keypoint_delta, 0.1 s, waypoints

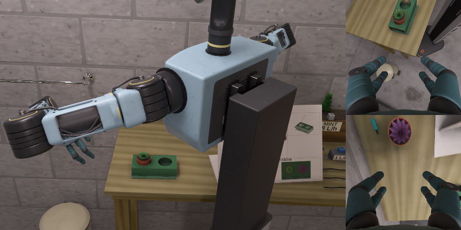R 163 801 1320, -1 100 0, -6 0 -100, 78, tips 19 -47 131, 19 47 131, -19 47 131, -19 -46 131. L -278 754 991, 42 87 26, 34 11 -93, 70, tips 19 43 131, 19 -43 131, -19 -43 131, -19 43 131. Base. Camera 927, 2 52 85, 100 -4 0

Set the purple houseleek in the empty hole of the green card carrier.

R575509501494499505508499496t500499499i500501499m500501500r500499499 L500500500501501496498500504t500500500i500500500m500500500r500500500 B500500500
